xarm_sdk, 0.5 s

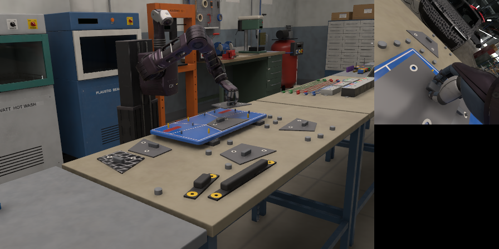R 437 20 105, 0 0 -100, 97 -26 0, 14, tips 13 26 104, 20 52 105, 6 52 104, -9 35 48, -18 35 43. Base. Camera 999 -1640 468, -43 87 -26, 90 43 -3
arm.set_servo_cartesian([437.3, 19.8, 104.7, 179.8, 0.2, 75.1])
arm.set_gripper_position(143)
arm.move_thumb(12.6, 25.8, 104.0)
arm.move_index(19.6, 51.8, 105.0)
arm.move_middle(5.6, 51.9, 104.5)
arm.move_ring(-8.7, 35.1, 47.6)
arm.move_little(-18.1, 34.6, 43.3)
base.move(0.0, 0.0, 0.0)

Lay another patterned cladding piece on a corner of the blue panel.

arm.set_servo_cartesian([437.1, 20.2, 105.1, 179.8, 0.2, 75.1])
arm.set_gripper_position(0)
arm.move_thumb(14.6, 38.8, 100.0)
arm.move_index(19.6, 46.8, 103.0)
arm.move_middle(5.1, 46.2, 101.8)
arm.move_ring(-8.9, 35.3, 47.4)
arm.move_little(-18.1, 35.5, 42.3)
base.move(-52.3, 44.5, 0.1)
